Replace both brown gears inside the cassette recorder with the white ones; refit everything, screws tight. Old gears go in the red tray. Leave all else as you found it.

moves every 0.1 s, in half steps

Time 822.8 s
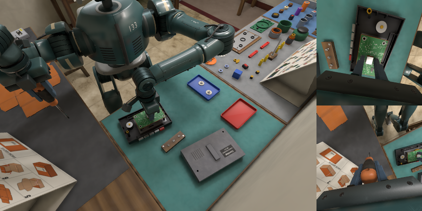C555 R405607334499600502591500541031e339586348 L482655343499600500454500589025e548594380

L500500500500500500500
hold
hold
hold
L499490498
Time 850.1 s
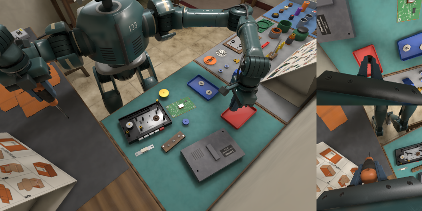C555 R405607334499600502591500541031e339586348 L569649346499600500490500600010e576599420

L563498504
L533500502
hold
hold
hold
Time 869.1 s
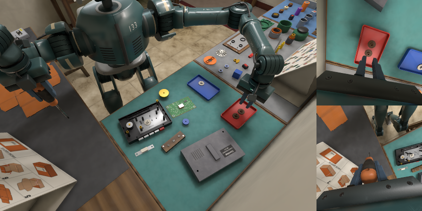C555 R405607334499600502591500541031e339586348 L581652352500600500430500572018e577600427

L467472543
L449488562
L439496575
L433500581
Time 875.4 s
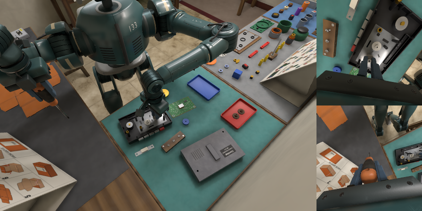C555 R404607334499600502591500541031e339586348 L489659344499600500430499572011e552595383

L501520502
L501520502
hold
L500504500
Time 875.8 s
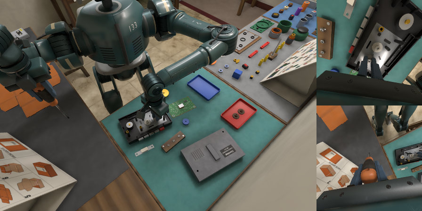C555 R405607334499600502591500541031e339586348 L489663344499600500430499572011e552597383

hold
hold
L500500500500500500510
L500500500500500500506
hold
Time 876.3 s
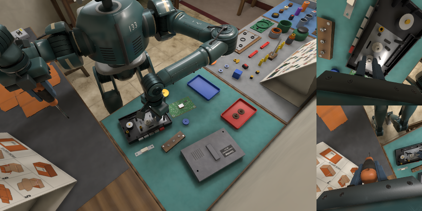C555 R405607334499600502591500541031e339586348 L489663344499600500430499572017e552597383

hold
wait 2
L500476500
L502452499499500498515
L506438498
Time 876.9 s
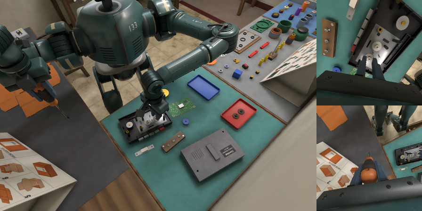C555 R405607334499600502591500541031e339586348 L489658344500600500430500572019e552594384

L515444499500504500500
L528460496500514500500
L545480494500526500500
L561494492502534499500e531500531
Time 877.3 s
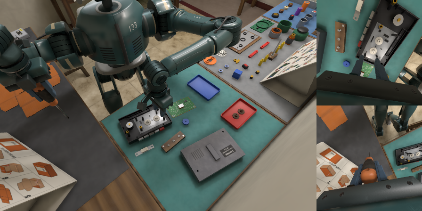C555 R404607334499600502591500541031e339586348 L494649344500600500438500578032e555591387

L571500490502536499500
L573500489500538500500
L574500491500538500500
L574500491500538500500
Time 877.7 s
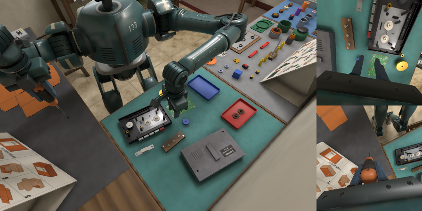C555 R405607334499600502591500541031e339586348 L509649342500600500461500592032e562593395

L571500490500536500500
L555500492500530500500
L538500494500520500500
L520500497500510500500
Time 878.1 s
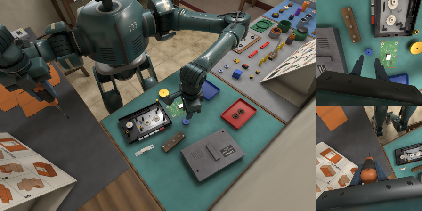C555 R405607334499600502591500541031e339586348 L521649340499600500481500598032e566594400

hold
hold
hold
L500522500
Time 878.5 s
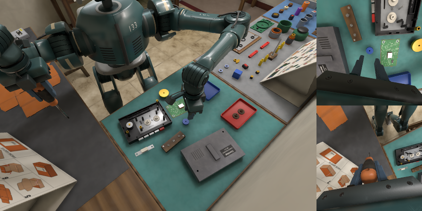C555 R404607334499600502591500541031e339586348 L522649340499600500482500598032e567595400

L499544498
L500562500
L499564498
L500554500499502498500
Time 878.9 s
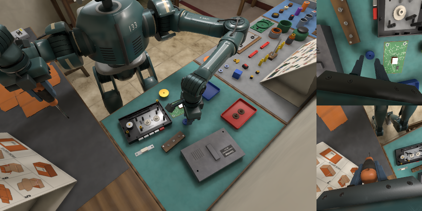C555 R405607334499600502591500541031e339586348 L522662340500600500482499598032e567600400

L500538500e499510496
L500518500500500500500
hold
hold
L500500500500500500468
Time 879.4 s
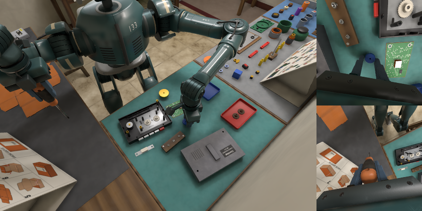C555 R405607334499600502591500541031e339586348 L522665340500600500482500598032e567601399

hold
hold
hold
hold
hold
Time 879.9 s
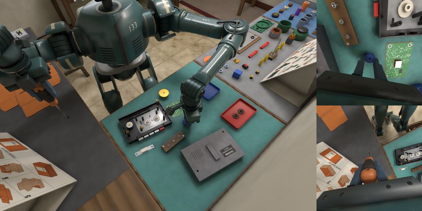C555 R405607334499600502591500541031e339586348 L522665340500600500482500598025e567601399

L500478500
L500456500
L496434501
L490426502
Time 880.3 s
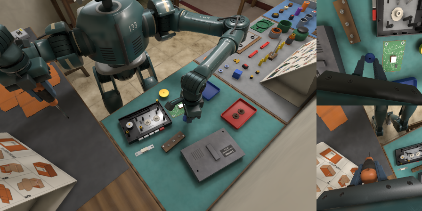C555 R405607334499600502591500541031e339586348 L522656340500600500482500598025e567598400

L468436501
L444458504
L417482506
L397494510e455482449
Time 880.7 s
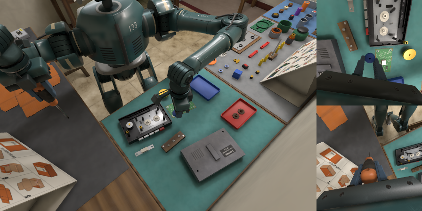C555 R405607334499600502591500541031e339586348 L509648341500600501482499598025e562593395

L390500508
L392500509
L415500507
L440500506
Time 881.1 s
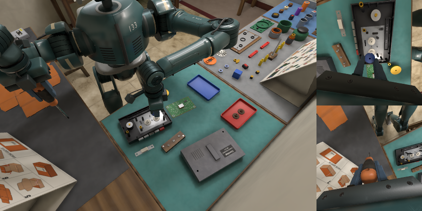C555 R404607334499600502591500541031e339586348 L489648342500600501482500598025e551591384

L471500503
hold
hold
hold
hold
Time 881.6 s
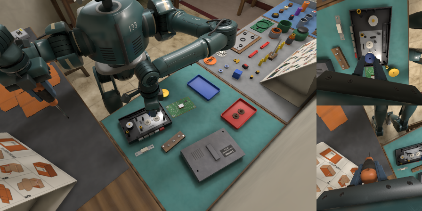C555 R405607334499600502591500541031e339586348 L486648342500600501482499598025e549591382

L497522499500502500500
L497544499
L498554501500502500500
L500546500
